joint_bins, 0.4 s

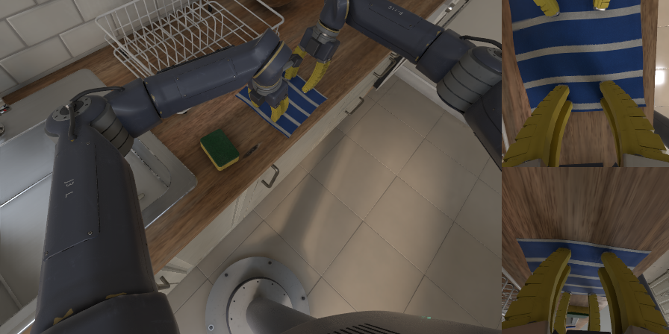R joints 77 15 -84 51 -116 104 -130, 712 -92 913, -20 23 -95, -75 -66 0, 47. L joints 66 23 -75 98 -147 96 -7, 617 17 913, 20 -23 -95, -75 -66 0, 48. Camera 176 185 1495, 40 -15 -91, -11 -99 11

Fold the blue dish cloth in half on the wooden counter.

128 128 128 128 128 128 128 88 128 128 128 128 128 128 128 91
